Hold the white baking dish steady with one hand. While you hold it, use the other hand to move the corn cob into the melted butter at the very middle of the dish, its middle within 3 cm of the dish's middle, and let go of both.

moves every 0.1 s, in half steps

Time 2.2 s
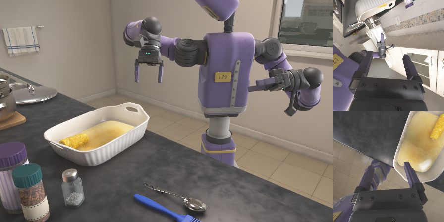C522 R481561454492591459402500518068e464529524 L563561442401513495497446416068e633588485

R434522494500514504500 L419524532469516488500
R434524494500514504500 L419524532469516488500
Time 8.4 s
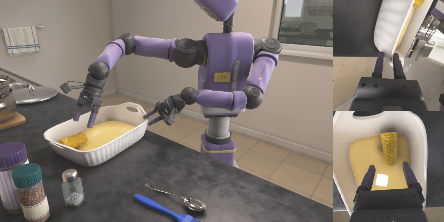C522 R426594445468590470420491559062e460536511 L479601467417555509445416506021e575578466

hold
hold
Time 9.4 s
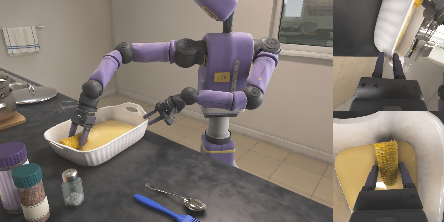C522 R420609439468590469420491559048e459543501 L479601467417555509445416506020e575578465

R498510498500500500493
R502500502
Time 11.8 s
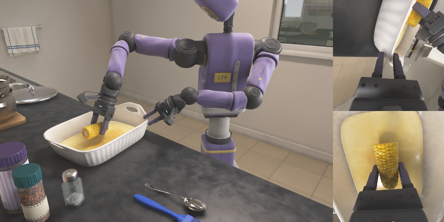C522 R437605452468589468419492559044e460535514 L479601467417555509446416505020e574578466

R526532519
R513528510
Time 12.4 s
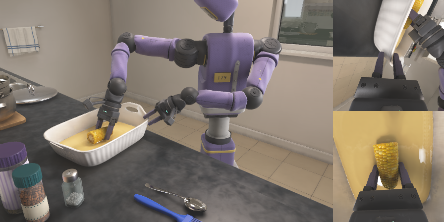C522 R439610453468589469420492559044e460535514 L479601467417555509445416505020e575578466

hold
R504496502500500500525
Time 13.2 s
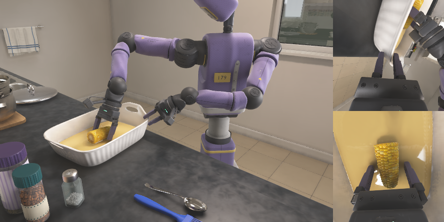C522 R439610453468589469420492559068e460535514 L479601467417555510446416506020e575578465

R511478511
R512468514
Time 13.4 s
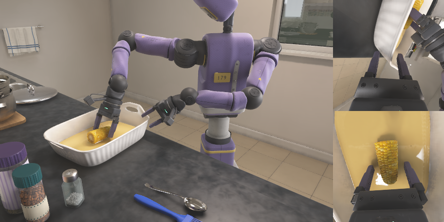C522 R440607455468589469419492559068e461534516 L479601467417555510446416506040e575578465

R516458516
R520450519e511484528
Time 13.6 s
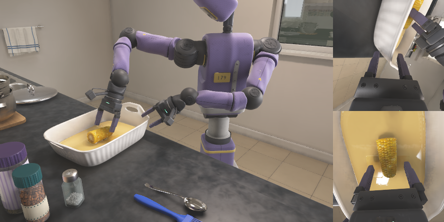C522 R441603456468589469419492559068e462531519 L479601467417554510446416506040e575578465

R520446521 L506496503
R517444522 L516488502
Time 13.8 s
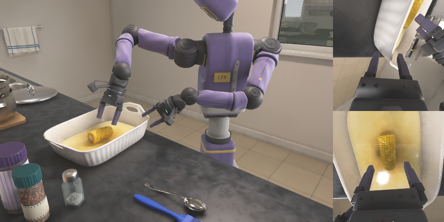C522 R444596458468589469420492559068e464529523 L479601467417554510446416506040e575578465

R517442526 L530480500500500500528
R518444530 L544470499
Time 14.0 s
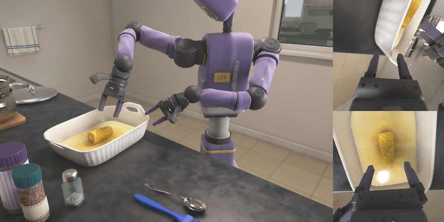C522 R445591461468589469419492559068e466525527 L482599467417554510446416506040e578578464

R516448532 L554460501
R512456534e524488535 L564454504
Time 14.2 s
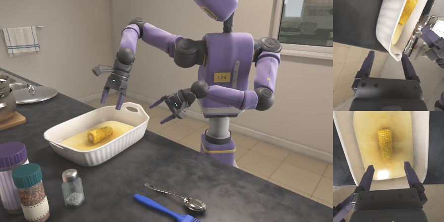C522 R447584465468589469419491559068e470522531 L489594466417554510446416506067e583578461

R508466533 L572452507
R506476531 L565460510
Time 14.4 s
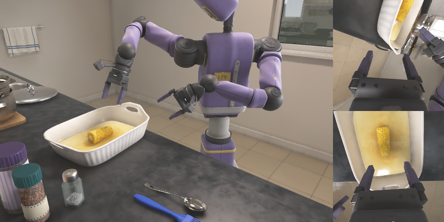C522 R448581468468589469419492559068e473522535 L497589467417554509446416506068e590577459

R505482525 L551474512
R502490514 L529488508
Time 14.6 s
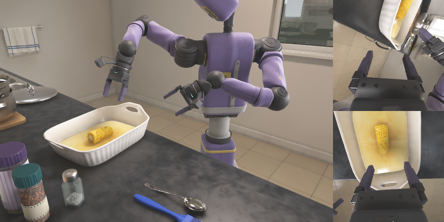C522 R448579470468589469419492559068e475521538 L502587468417554509446416507068e594577458

L509496505
hold
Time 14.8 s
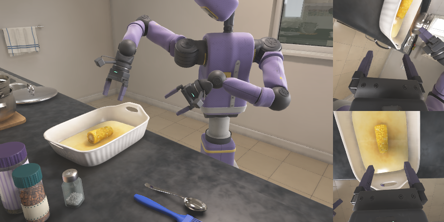C522 R448579471468589469419492559068e475520538 L502586468417554510446416506068e595577458

hold
R504498502
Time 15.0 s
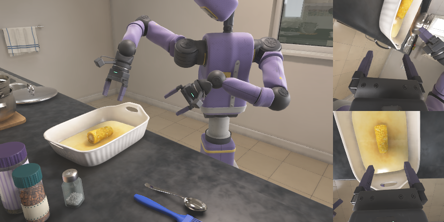C522 R448579471468590469419492559068e475520538 L502587468417554510446416506068e595577458

hold
hold
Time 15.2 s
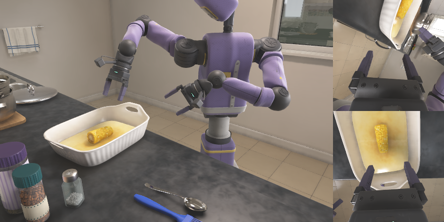C522 R448579471468590469419492559068e475520538 L502586468417554510446416506068e595577458

hold
hold
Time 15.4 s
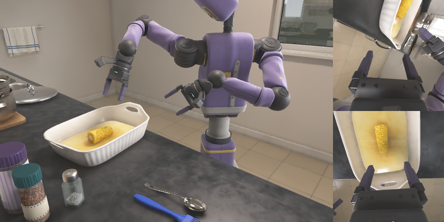C522 R448579471468590469419492559068e475520538 L502587468417554510446416506068e595577458

hold
hold
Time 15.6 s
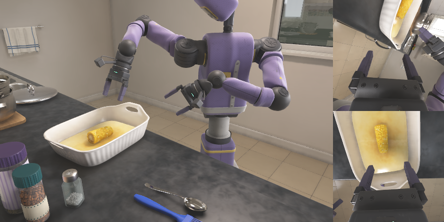C522 R448579471468590469419492559068e475520538 L502587468417554510446416506068e595577458

hold
hold
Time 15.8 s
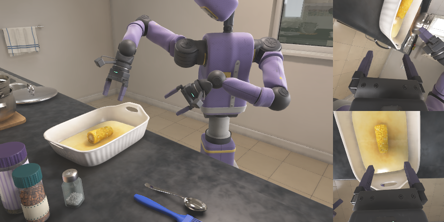C522 R448579471468590469419492559068e475520538 L502587468417554510446416506068e595577458

hold
hold
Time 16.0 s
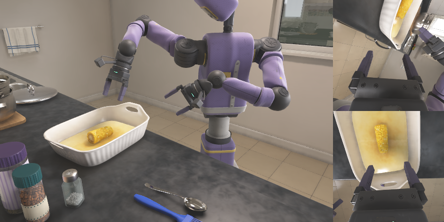C522 R448579471468590469419492559068e475520538 L502587468417554510446416506068e595577458

done
